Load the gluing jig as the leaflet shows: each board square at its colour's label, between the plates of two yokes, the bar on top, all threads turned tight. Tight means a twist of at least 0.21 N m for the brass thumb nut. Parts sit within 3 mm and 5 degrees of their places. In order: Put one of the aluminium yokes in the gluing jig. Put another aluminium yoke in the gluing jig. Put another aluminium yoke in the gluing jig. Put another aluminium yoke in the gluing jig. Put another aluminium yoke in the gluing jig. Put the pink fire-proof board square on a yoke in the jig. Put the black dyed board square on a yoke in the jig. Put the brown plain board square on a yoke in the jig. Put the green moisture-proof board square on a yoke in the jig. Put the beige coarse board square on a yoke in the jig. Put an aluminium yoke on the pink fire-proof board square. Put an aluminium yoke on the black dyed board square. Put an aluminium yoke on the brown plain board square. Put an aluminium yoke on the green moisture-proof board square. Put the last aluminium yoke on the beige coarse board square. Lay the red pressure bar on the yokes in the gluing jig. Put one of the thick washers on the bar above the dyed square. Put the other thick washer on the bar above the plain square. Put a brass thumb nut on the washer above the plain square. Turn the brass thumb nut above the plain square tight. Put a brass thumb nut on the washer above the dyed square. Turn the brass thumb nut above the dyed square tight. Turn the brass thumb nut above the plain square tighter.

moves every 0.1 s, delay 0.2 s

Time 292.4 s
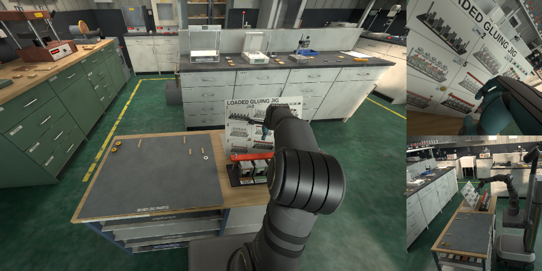C542 R572617380500600500541500591021t513516591i513563592m505536562e540553282

B505553499
B506561499
B507566499
B507567500
B506565500
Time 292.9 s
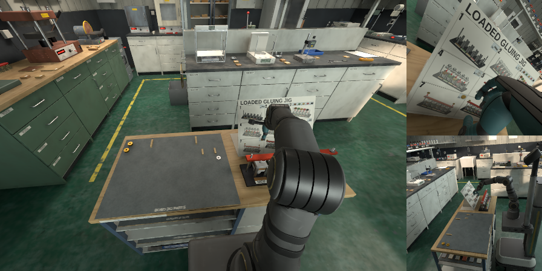C542 R563617382500600500541500591021t513516591i513563592m505536562e528553284

B506558500
B505548499
B504536499
R502500500 B502522500
hold
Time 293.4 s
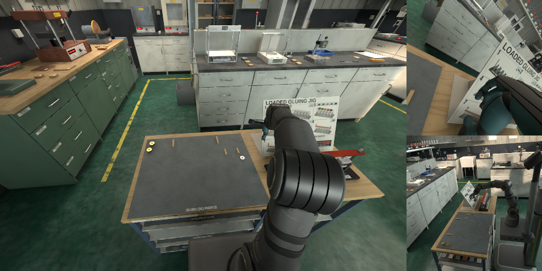C542 R567617381500600500542500591021t513516591i513563592m505536562e534552284

hold
hold
hold
hold
hold
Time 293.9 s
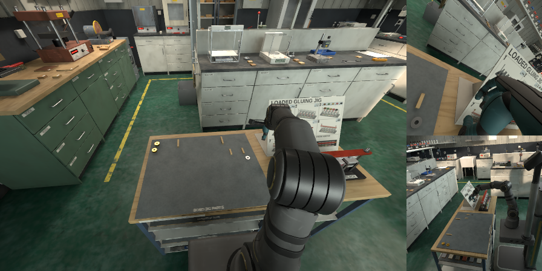C542 R571615384500600500542500591021t513516591i513563592m505536562e540551286

R496505500
R490513499
R483526499
R480537499
R479546498
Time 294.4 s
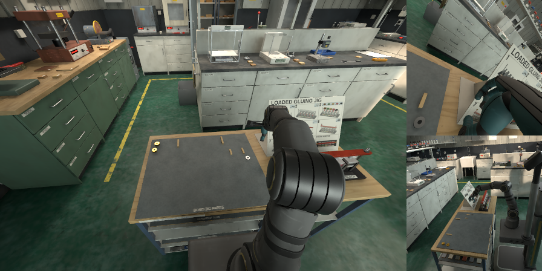C542 R569618384500600500542500591021t513516591i513563592m505536562e539551286

R480548498
R484541498
R489532499
R494519500
hold
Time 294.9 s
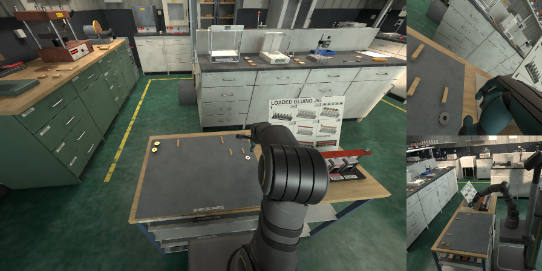C542 R562636383500600500542500591021t513516591i513563592m505536562e537552291

hold
hold
hold
R500509500
R500518500
R500529500
